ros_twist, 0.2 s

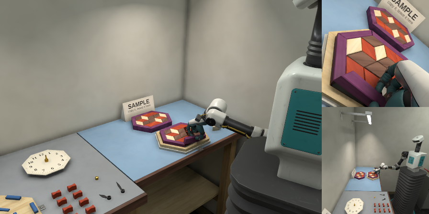R 438 -367 40, 1 2 -100, 94 -35 1, 7, tips 17 31 107, 18 62 108, 7 45 62, -10 43 55, -22 42 51. Base. Camera -6 782 730, 44 -80 -39, -87 -49 2

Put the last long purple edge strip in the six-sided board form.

twist: {linear: {x: 0.002, y: 0.000, z: -0.001}, angular: {x: 0.00, y: 0.00, z: 0.00}}
gripper: {position: 0.014}
thumb: {thumb_x: 0.000, thumb_y: -0.027, thumb_z: 0.002}
index: {index_x: -0.002, index_y: 0.027, index_z: -0.002}
middle: {middle_x: 0.000, middle_y: -0.003, middle_z: 0.008}
ring: {ring_x: 0.000, ring_y: 0.000, ring_z: 0.000}
little: {little_x: 0.000, little_y: 0.000, little_z: 0.000}
cmd_vel: {linear: {x: 0.000, y: 0.000}, angular: {z: 0.00}}
